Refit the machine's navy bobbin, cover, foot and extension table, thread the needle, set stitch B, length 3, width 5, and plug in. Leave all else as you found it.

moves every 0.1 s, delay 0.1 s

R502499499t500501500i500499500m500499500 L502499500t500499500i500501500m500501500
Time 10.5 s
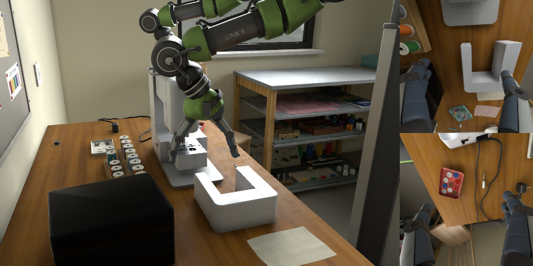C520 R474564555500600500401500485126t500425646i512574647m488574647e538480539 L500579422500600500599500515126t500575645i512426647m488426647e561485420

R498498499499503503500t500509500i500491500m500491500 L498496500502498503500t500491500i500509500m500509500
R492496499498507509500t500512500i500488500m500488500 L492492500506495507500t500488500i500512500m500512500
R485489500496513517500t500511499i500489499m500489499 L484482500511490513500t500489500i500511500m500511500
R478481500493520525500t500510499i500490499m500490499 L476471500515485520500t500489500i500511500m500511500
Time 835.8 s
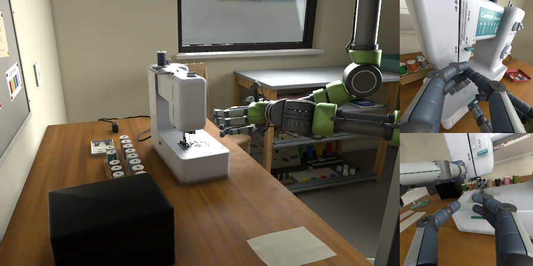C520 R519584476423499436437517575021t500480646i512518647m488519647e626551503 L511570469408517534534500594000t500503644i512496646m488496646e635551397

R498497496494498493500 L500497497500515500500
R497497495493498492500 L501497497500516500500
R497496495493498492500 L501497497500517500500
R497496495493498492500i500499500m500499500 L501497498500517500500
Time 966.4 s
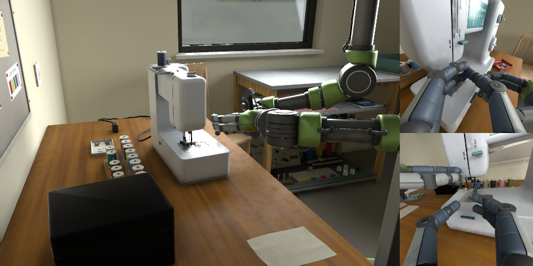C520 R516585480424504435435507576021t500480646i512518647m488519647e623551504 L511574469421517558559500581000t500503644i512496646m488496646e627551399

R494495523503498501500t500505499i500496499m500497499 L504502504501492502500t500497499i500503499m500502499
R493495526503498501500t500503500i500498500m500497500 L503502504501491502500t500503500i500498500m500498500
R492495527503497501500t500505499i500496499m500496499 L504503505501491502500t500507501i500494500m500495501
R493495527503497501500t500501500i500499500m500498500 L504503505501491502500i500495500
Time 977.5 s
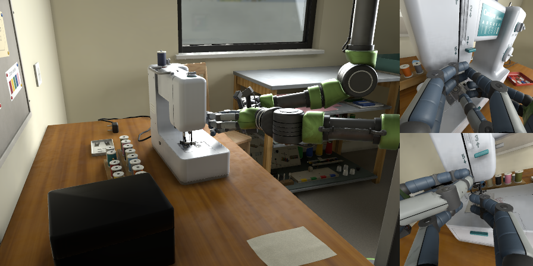C520 R511582472424511436439521577012t500485645i512514647m488514646e623551505 L506572470408511537537500593000t500506645i512496646m488497646e629551399

hold
hold
R500499499
hold
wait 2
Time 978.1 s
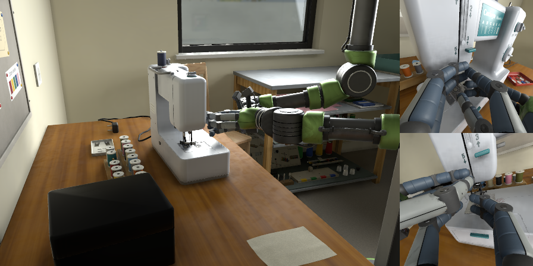C520 R510582471424511436439521577012t500485645i512514647m488514646e622551505 L506572470408511537537500593000t500506645i512496646m488497646e629551399

R501500500494501498500
R501500500488501495500m500501500
R501500500483501493500t500503499i500497499m500498500
R501500499482501492500t500501501i500499500m500499501
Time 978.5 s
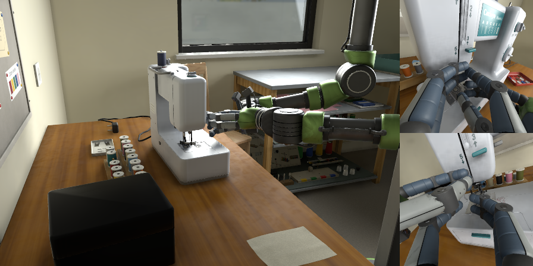C520 R510582471423509436440528575012t500485645i512514647m488514646e622551505 L506572470408511537537500593000t500506645i512496646m488497646e629551399

R501500499486501494500t500503499i500497499m500498500
Rt500499500i500501500m500500501
R501499500t500499500m500501500
Rt500503501i500497500m500496500
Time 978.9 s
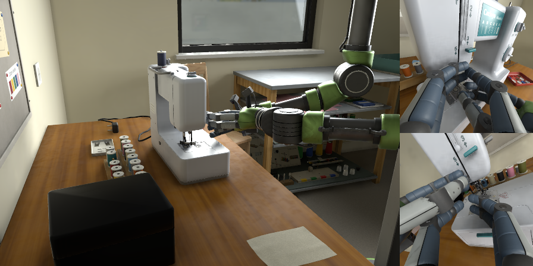C520 R510582471423504436443542571009t500487645i512512646m488513647e620551505 L506572470408511537537499593000t500506645i512496646m488497646e629551399

Rm500494500
Rt500504500i500495500
Rt500505500i500496500m500494500
Rt500505500i500496500
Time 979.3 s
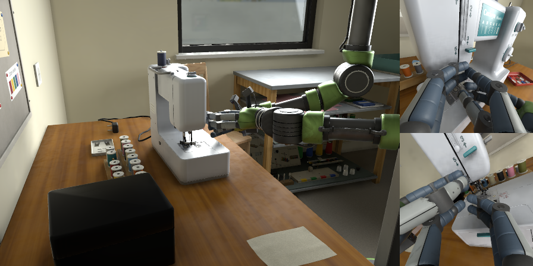C520 R510582471423504436443542571002t500490646i512509646m488509647e620551505 L506572470408511537537500593000t500506645i512496646m488497646e629551399

Rt500504498i500498499m500496498
Rt500511494i500491496m500490495
Rt500517490i500486493m500485492
Rt500518490i500485493m500485493
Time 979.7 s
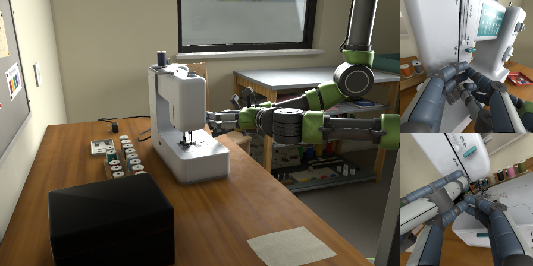C520 R510582471423504436443542571000t500496643i512504645m488503645e620551505 L506572470408511537537500593000t500506645i512496646m488497646e629551399

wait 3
R502500502503500502500 L502500500
R503501505506500503500 L502501499500501500500
R504502507509500505500 L502502499
R504503508511499505500 L502502499
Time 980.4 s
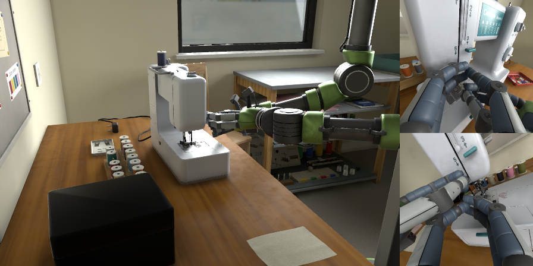C520 R510582472423504436443540572000t500498643i512502645m488502645e621551505 L506572471408511537537500593000t500506645i512496646m488497646e629551399

R504503508511499505500 L502503500499500501500
R503503509511499505500 L502503500
R501503510511498506500 L502505500499500500500
R499504512510497506500 L501506499
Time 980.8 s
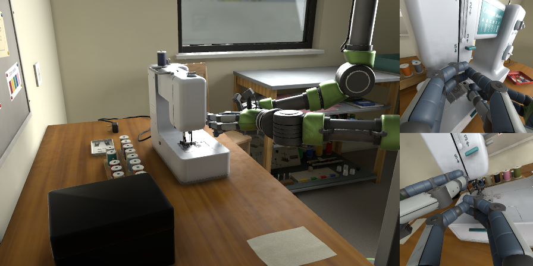C520 R511583474423508436440528575000t500498643i512502645m488502645e621551505 L506573470408510538538500593000t500506645i512496646m488497646e629551399

R497503514510496506500 L500508499t500497499i500503499m500503499
R497504515510496505500 L500508500500500499500t500494497i500505498m500505498
R497504515510496505500 L500508500t500493496m500506497
R497504515509496505500 L500509500i500505498
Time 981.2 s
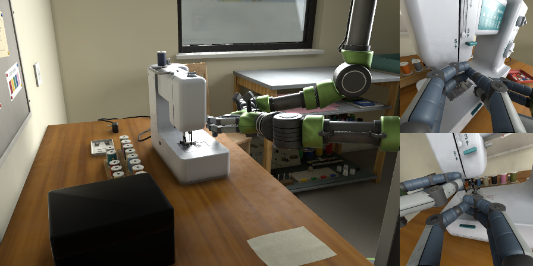C520 R511584478425510434436516575000t500498643i512502645m488502645e619551506 L506576470408511538538500593000t500505645i512496646m488497646e629551399

R495503513508496505500 L499510499499500499500t500494497
R493502511506497504500 L498511498
R492501508505497503500 L498511497498500498500
R491500507504497502500 L498512497
